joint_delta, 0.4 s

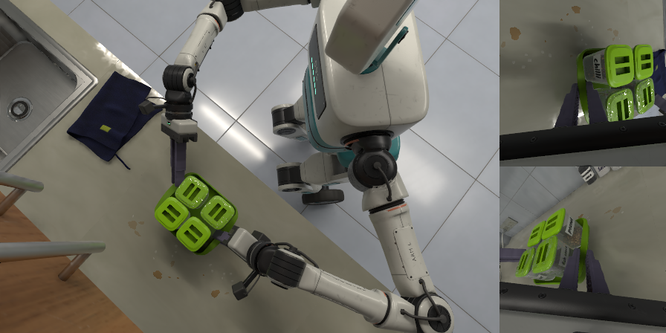R joints 72 10 -68 84 -95 48 38, 507 208 88, 13 85 -50, 50 -49 -71, 12. L joints 82 104 -69 130 -80 63 75, 402 363 85, 53 -26 -81, 58 -58 57, 15. Torso joints 253. Camera 332 368 970, -2 -20 -98, -100 7 0

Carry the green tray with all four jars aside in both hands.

R478558545443590535345488 L469324518485374518665486
